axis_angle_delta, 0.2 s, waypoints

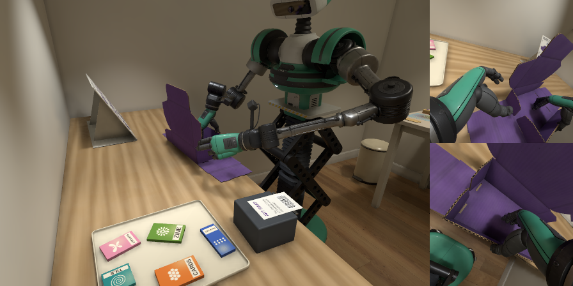R 411 -66 36, -33 -3 -94, 94 5 -33, 74, tips 19 15 126, 21 105 125, 4 105 125, -12 107 121, -28 103 103. L 507 147 116, -4 -87 -48, -100 5 0, 68, tips 15 -5 125, 23 -88 125, 6 -88 125, -10 -40 66, -21 -39 59. Base. Camera 857 893 475, -40 -83 -39, -90 43 1

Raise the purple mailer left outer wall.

right position: -0.1 0.0 -0.7; rotation: -0.02 1.00 0.09 1.6; gripper: 7.6; thumb: 0.0 0.1 0.0; index: 0.0 0.2 -0.1; middle: 0.0 0.5 0.0; ring: 0.0 0.0 0.0; little: 0.0 0.1 -0.1
left position: -0.2 2.0 -0.4; rotation: -0.64 0.62 -0.45 0.2; gripper: 6.8; thumb: 0.0 0.0 0.0; index: 0.0 0.0 0.0; middle: 0.0 0.0 0.0; ring: 0.0 0.0 0.0; little: 0.0 0.0 0.0
base: 0.0 0.0 0.0
